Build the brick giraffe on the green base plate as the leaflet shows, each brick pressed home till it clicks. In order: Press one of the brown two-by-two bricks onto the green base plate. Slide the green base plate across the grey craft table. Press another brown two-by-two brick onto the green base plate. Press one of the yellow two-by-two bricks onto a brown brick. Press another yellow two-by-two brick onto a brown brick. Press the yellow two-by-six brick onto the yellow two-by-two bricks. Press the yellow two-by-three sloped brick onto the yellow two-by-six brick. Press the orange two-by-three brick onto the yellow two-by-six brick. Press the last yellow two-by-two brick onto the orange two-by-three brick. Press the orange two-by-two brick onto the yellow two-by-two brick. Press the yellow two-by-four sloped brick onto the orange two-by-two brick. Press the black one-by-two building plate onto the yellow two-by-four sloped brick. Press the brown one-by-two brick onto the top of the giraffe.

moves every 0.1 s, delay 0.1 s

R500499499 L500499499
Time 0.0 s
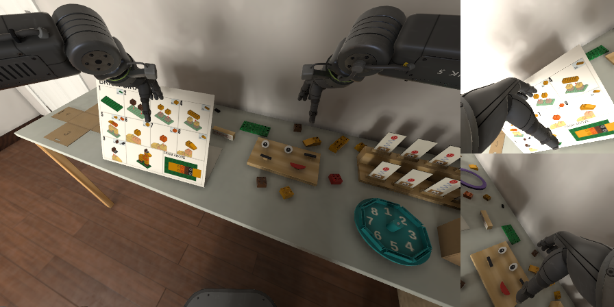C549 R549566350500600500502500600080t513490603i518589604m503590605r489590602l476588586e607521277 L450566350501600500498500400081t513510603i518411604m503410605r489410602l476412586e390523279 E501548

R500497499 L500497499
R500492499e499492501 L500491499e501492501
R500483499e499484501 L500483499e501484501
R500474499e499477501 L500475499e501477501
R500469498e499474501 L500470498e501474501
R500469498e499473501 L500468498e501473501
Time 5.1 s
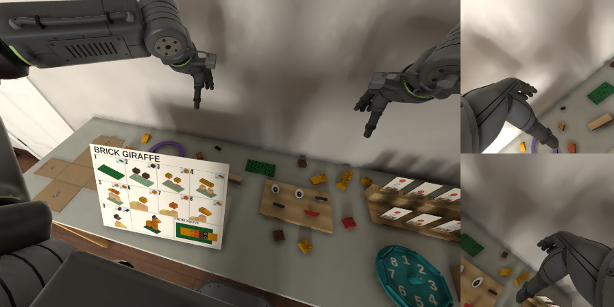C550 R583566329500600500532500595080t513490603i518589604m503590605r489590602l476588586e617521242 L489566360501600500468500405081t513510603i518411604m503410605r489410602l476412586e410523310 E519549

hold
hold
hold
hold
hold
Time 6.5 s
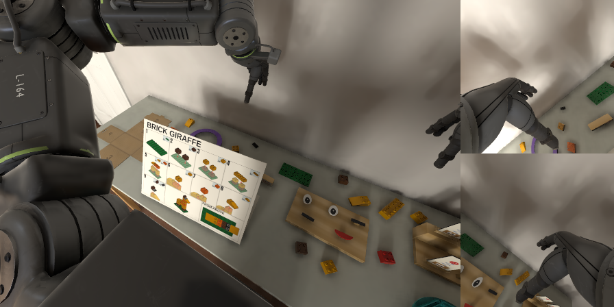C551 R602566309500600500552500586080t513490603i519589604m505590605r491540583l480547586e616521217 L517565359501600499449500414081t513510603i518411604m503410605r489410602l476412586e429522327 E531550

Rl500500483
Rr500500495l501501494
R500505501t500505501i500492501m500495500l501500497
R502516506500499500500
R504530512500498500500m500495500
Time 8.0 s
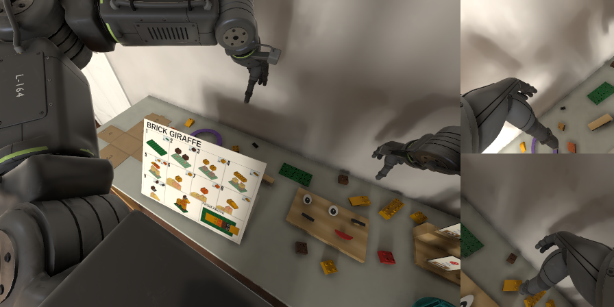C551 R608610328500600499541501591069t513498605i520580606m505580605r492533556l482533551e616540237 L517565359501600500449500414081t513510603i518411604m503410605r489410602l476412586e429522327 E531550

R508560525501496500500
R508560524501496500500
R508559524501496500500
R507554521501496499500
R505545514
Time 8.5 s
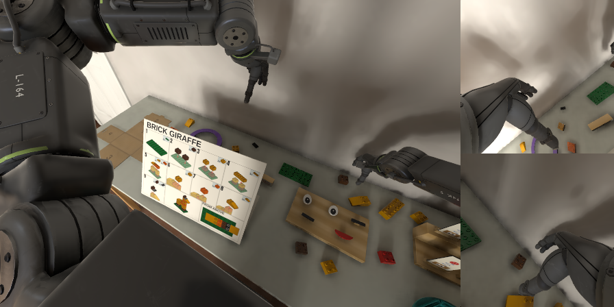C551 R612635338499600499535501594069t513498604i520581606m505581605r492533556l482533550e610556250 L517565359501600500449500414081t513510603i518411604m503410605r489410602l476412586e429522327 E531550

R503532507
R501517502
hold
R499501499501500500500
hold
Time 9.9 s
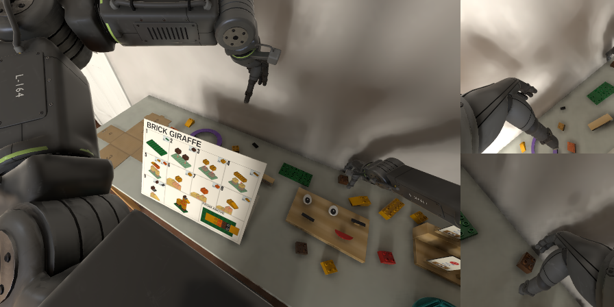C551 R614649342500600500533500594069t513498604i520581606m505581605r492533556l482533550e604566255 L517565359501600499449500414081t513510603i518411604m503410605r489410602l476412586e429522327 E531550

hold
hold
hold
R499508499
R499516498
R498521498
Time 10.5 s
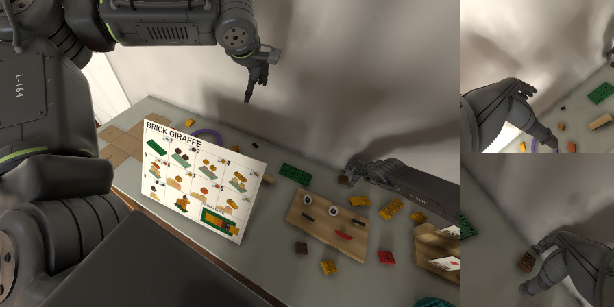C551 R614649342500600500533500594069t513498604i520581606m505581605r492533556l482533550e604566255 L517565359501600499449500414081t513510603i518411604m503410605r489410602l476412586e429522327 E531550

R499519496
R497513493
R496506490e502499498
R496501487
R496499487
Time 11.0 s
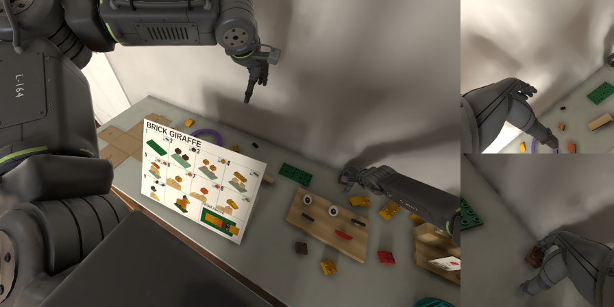C551 R613656341500600500533500594069t513498604i520581606m505581605r492533556l482533550e602570255 L517565359501600499449500414081t513510603i518411604m503410605r489410602l476412586e429522327 E531550

R495499486
R495499486
R495500486
R496499487
R496499491
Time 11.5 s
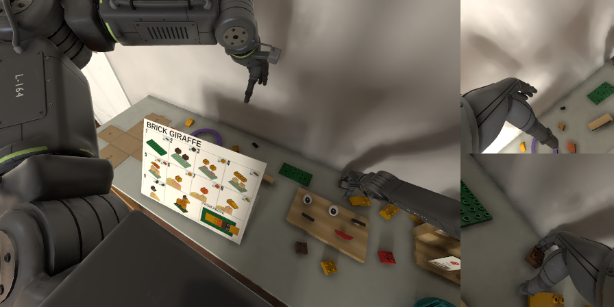C551 R611656336500600500533500594069t513498604i520581606m505581605r492533556l482533550e606568252 L517565359501600499449500414081t513510603i518411604m503410605r489410602l476412586e429522327 E531550

hold
hold
hold
R501498501t500503500i500498500m500497500
R502496504t500505500i500496500m500495500
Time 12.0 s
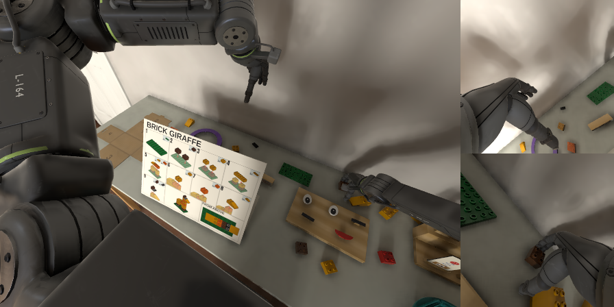C551 R610656334500600500533500594069t513498604i520580606m505580605r492533556l482533550e608568250 L517565359501600499449500414081t513510603i518411604m503410605r489410602l476412586e429522327 E531550

R502496507t500505500m500495500
R502497508t500505500i500496500m500495500
R502498508i500496500
R503499507i500496500
Rt500508500m500496500r500500499
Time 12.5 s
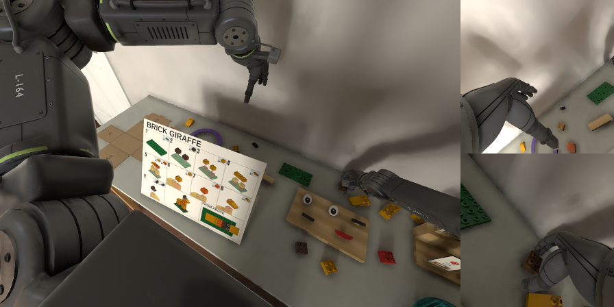C551 R612655337500600500533500594056t513505605i520574606m505574605r492533556l482533550e606568253 L517565359501600499449500414081t513510603i518411604m503410605r489410602l476412586e429522327 E531550

R501499501t500501500m500499500
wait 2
Rt500498500
hold
R499501499t500505500i500496500m500495500
R499503498t500505500
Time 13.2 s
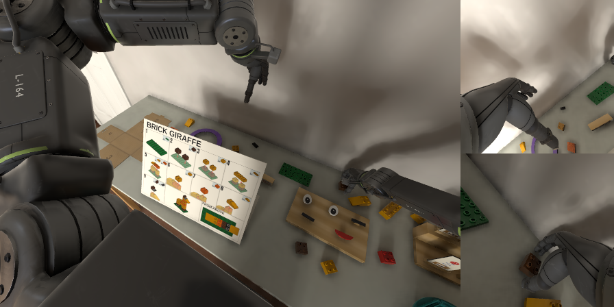C551 R612655338500600500533500594053t513506605i520573606m505572605r492533555l482533550e605568254 L517565359501600499449500414081t513510603i518411604m503410605r489410602l476412586e429522327 E531550

R499504498i500496500m500495500
R500503498t500504500i500496500m500495500
Rt500504500i500495500m500495500
Rt500504500i500495500m500495500
Rt500504500i500495500m500495500
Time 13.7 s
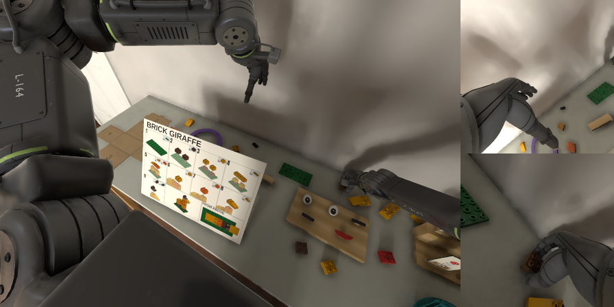C551 R612656338500600500533500594038t513513605i520565606m505564605r492533555l482533550e604569254 L517565359501600499449500414081t513510603i518411604m503410605r489410602l476412586e429522327 E531550

Rt500504500i500495500m500495500
Rt500504500i500494500m500495500
Rt500504500i500494500m500495500
Rt499500500i500494500m500499500
Rt500505499i500497499m500498499
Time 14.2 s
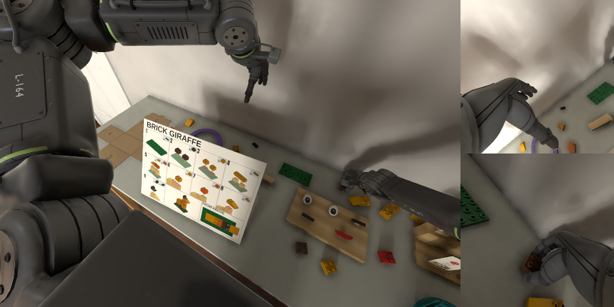C551 R612656338500600500533500594029t513516605i520558606m505558606r492533555l482533550e604569254 L517565359501600499449500414081t513510603i518411604m503410605r489410602l476412586e429522327 E531550

Rt501515496i500494498m500494497r500501498l501500499
Rt503525493i499491497m500490496r500500497l501500498
Rt503525493i499489497m500489496
Ri498488497m500488496r500500498l501500498
Rt502524493r500500498l501500498
Rr500500498
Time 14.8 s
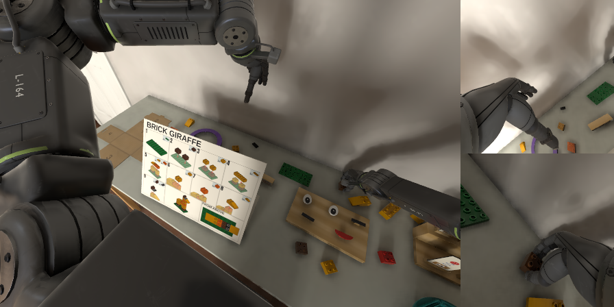C551 R612656338500600500533500594026t513519604i520557605m506557605r492534552l483533547e604569254 L517565359501600499449500414081t513510603i518411604m503410605r489410602l476412586e429522327 E531550

Ri499488496r500500498l500500498
hold
R499497499r500500498l500500498
R499489499
R496479500
R485472505
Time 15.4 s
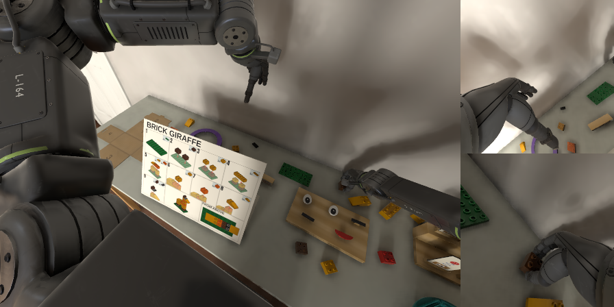C551 R612655338500600500533500594026t513518605i520557605m506557605r492533549l482533544e605568254 L517565359501600499449500414081t513510603i518411604m503410605r489410602l476412586e429522327 E531550

R471471511500499500500
R458474516500497500500t503525492r500501499l500501499
R452478520
R450482520500497500500e481490523
R453483520500497500500e479492524
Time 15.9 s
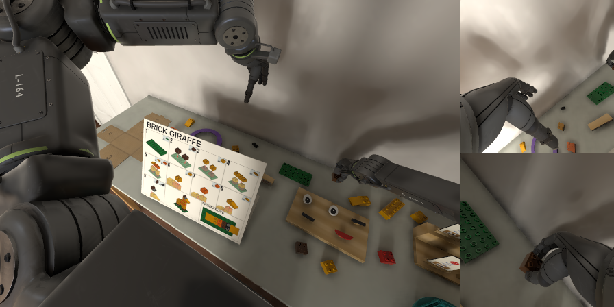C551 R600645343500600500531500595026t513518604i520557605m506557605r492534548l482534543e604562257 L517565359501600499449500414081t513510603i518411604m503410605r489410602l476412586e429522327 E531550

R460486516500497500500r499501499l500501500
R470489512
R482493506500498501500
R492496502500499501500
hold
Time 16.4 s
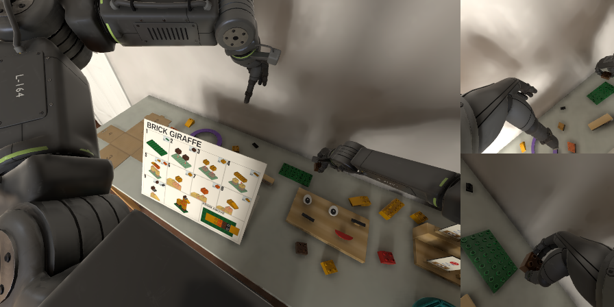C551 R585640350500600500528500596026t513519604i520557605m506557605r491535547l482535543e597560264 L517565359501600499449500414081t513510603i518411604m503410605r489410602l476412586e429522327 E531550

Rt504524492r500501499
hold
hold
B499503497
B498512487
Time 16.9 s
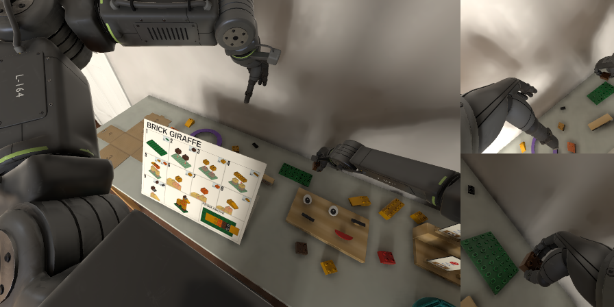C551 R584639351500600500527500596026t515519604i520558605m506557605r491536547l482535543e597559264 L517565359501600499449500414081t513510603i518411604m503410605r489410602l476412586e429522327 E531550

B496526473
B495539460
Rt501524493 B494548451
R496499501500500499500 B493555445
B493557442
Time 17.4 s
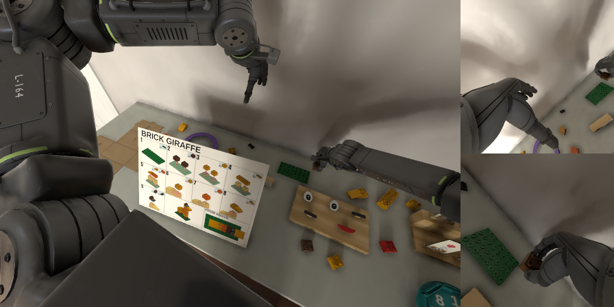C551 R584639351500600500527500596026t515519604i520558605m506557605r491536547l482535543e596560264 L516565359501600500449500414081t513510603i518411604m503410605r489410602l476412586e428522327 E531550

R500500499 B493556442
B494550447
B495542456
B496531468
B497518482
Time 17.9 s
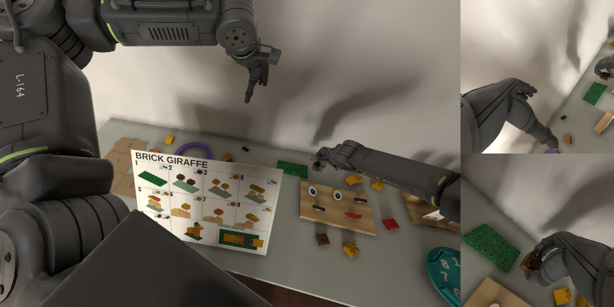C551 R585639351500600500527500596026t515519605i520558605m506557605r491536547l482535543e598560264 L517565359501600499449500414081t513510603i518411604m503410605r489410602l476412586e430522327 E531550

hold
hold
hold
hold
Rt500524492i498488497
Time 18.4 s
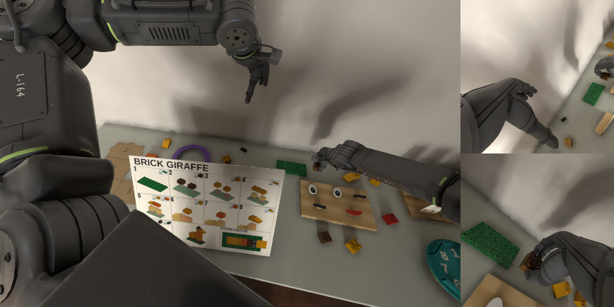C551 R584640351500600500527500596026t515519605i520558605m506557605r491536547l482535543e597560264 L517565359500600500449500414081t513510603i518411604m503410605r489410602l476412586e429522327 E531550

hold
hold
hold
hold
R489501504500499500500
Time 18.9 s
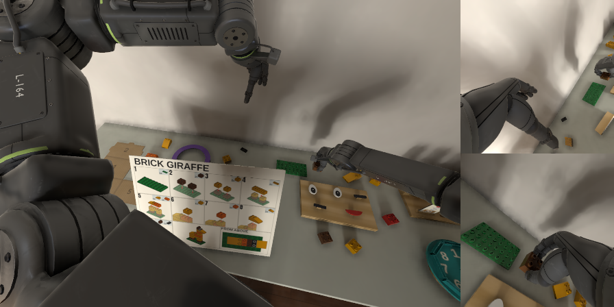C551 R584639351500600500527500596026t513519604i520558605m506557605r491536547l482535543e597560264 L517565359501600499449500414081t513510603i518411604m503410605r489410602l476412586e429522327 E531550

R475502510500498500500
R459504518500496499500
R450506523500496499500
R445509525501495499500
R446512524501495499500
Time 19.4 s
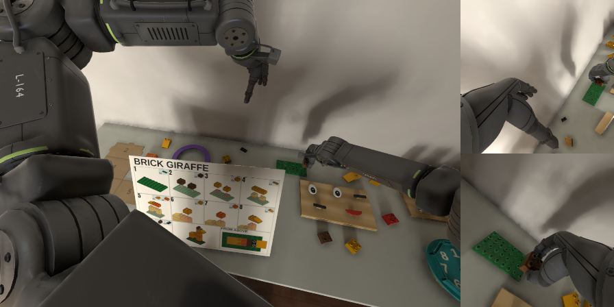C551 R573641356501600499524500597026t513519604i520558605m506557605r491536547l482535543e589562270 L517565359501600499449500414081t513510603i518411604m503410605r489410602l476412586e429522327 E531550

R460517517e460528513
R477521509e471531505
R492517502
hold
hold
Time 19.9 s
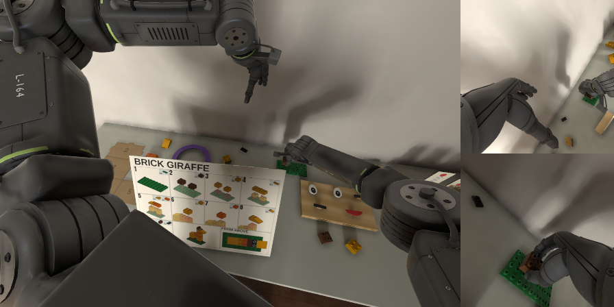C551 R559648363502600500520500598026t513519604i520558605m506557605r491536547l482535543e575572275 L517565359501600499449500414081t513510603i518411604m503410605r489410602l476412586e429522327 E531550

R500500498
hold
hold
hold
Rt503524492
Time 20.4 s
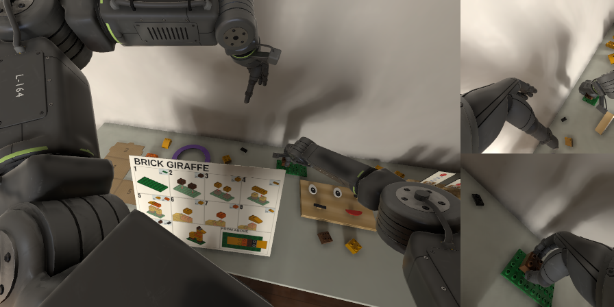C551 R558649363502600500520499598026t513519604i520558605m506557605r491536547l482535543e575573275 L517565359501600499449500414081t513510603i518411604m503410605r489410602l476412586e429522327 E531550

hold
R501499498
hold
hold
R501503498500499500500
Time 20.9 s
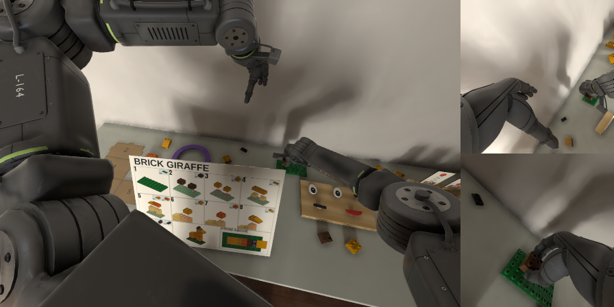C551 R558649363502600500520499598026t514519604i520558605m506557605r491536547l482535543e575573275 L517565359501600499449500414081t513510603i518411604m503410605r489410602l476412586e429522327 E531550

R501508498500498500500
R501511499500497500500e492515497
R500511499e492516496
R501508498e494514497
Re496510498
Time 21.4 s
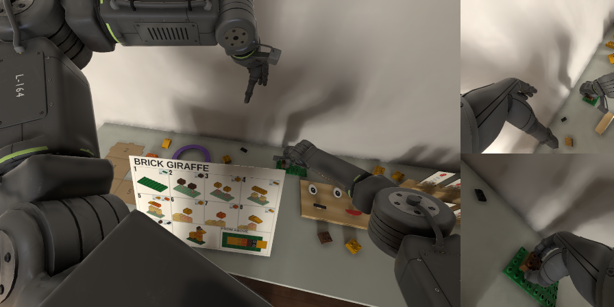C551 R559653364502600500517500599026t514519604i520558605m506557605r491536547l482535543e573576274 L517565359501600499449500414081t513510603i518411604m503410605r489410602l476412586e429522327 E531550

R500502498
R500502498501500500500
R500502498
R501502498t501524493m498488495e497507498
R501501498e497507498
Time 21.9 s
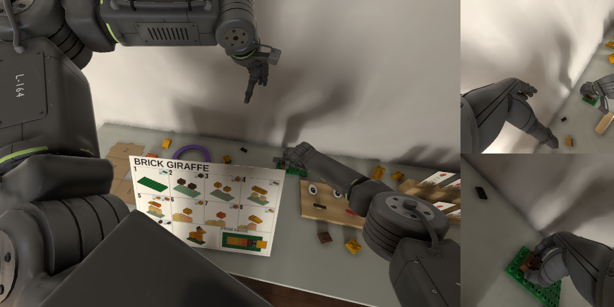C551 R559654364501600501517499599026t514519604i520558605m506557605r491536547l482535543e572579273 L517565359501600499449500414081t513510603i518411604m503410605r489410602l476412586e429522327 E531550

hold
hold
hold
R501502498
R501504498
R500505498e494508499
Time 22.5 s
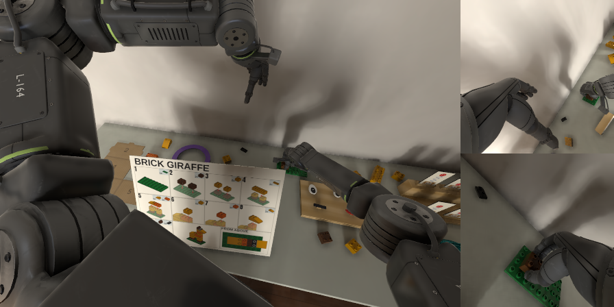C551 R559655364502600501517499599026t514519604i520558605m504557605r491536547l482535543e572581273 L517566359501600499449500414081t513510603i518411604m503410605r489410602l476412586e429522327 E531550

R501507498e493510498
R501508498
R501509498t500524492m501489496
hold
R501507497
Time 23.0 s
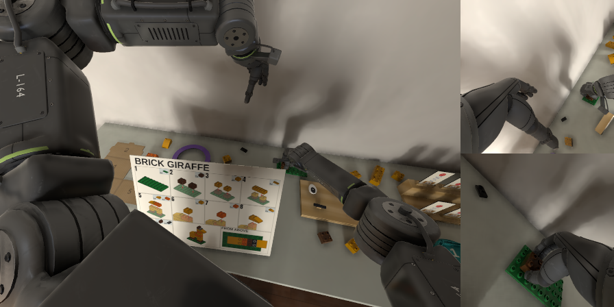C551 R559655364501600501517499599026t514518604i520557605m505557605r491536547l482535543e571583273 L517565360501600500449500414081t513510603i518411604m503410605r489410602l476412586e430522328 E531550

hold
hold
Rt501524493
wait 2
R501503498
R501499497
R501496497
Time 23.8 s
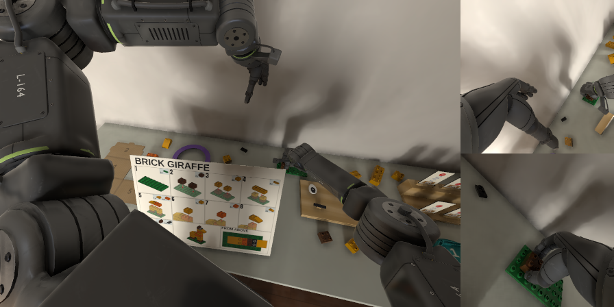C551 R559655364501600501517499599026t514518604i520557605m506557605r491536547l482535543e571583273 L517565360501600500449500414081t513510603i518411604m503410605r489410602l476412586e430522328 E531550

R500494497
R500489498e505500498
R499486498e505500498
R499488498
hold
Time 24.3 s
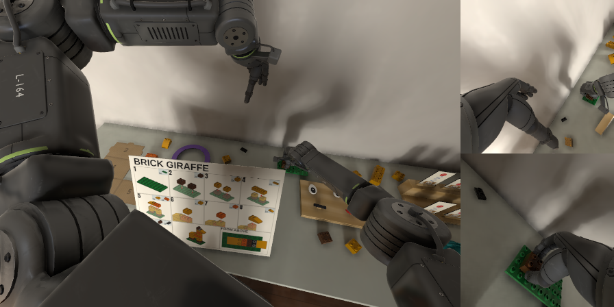C551 R559653363502600501517499599026t513518604i520557605m506557605r491536547l482535543e573582272 L517565359501600499449500414081t513510603i518411604m503410605r489410602l476412586e429522327 E531550

R500497498
hold
hold
hold
R500485498
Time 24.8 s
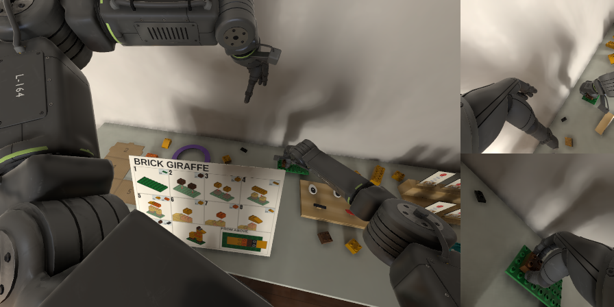C551 R559651363502600501517499599026t513518604i520557605m506557605r491536547l482535543e574582271 L517565359501600499449500414081t513510603i518411604m503410605r489410602l476412586e429522327 E531550

R500469499
R500451499
R501441498
R500444498
R500454498
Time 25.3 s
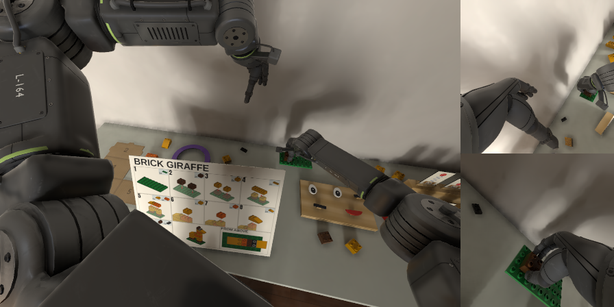C551 R559638363502600501517499599026t513518604i520557605m506557605r491536547l482535543e581575271 L517565359501600499449500414081t513510603i518411604m503410605r489410602l476412586e429522327 E531550

R500471498t503524493
hold
hold
hold
hold
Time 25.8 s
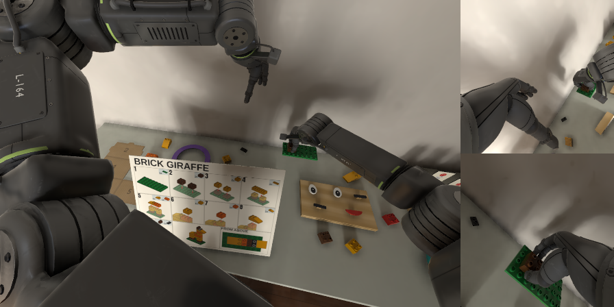C551 R559626363501600501517499599026t514518604i520557605m506557605r491536547l482535543e584569271 L517565359501600499449500414081t513510603i518411604m503410605r489410602l476412586e429522327 E531550

R501486499
R501472499500500501500
R501455499
R500446498499500501500
R500448498499500501500
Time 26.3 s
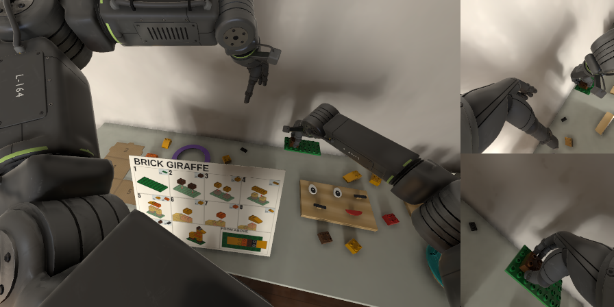C551 R559616363501600501517499599026t514518604i520557605m506557605r491536547l482535543e586565271 L517565359501600499449500414081t513510603i518411604m503410605r489410602l476412586e429522327 E531550

R500458498
R500474498
hold
hold
hold
